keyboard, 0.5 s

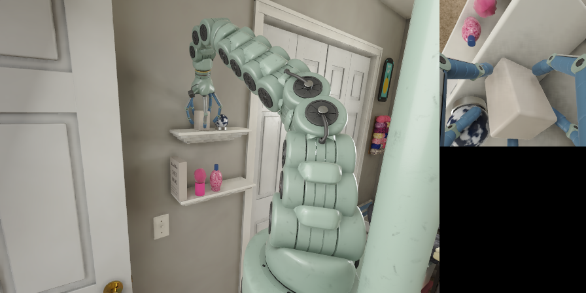R -73 61 900, -3 86 50, -22 -50 84, 88, tips 0 -50 192, 47 -15 191, 30 41 191, -29 40 192, -47 -15 191. Camera 401, 1 20 98, 100 -3 0

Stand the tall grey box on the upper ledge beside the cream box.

> d6 r50 s15 z4 thumb 0 -2 0 index 2 -1 0 middle 1 1 0 ring -1 1 0 little -3 -1 0
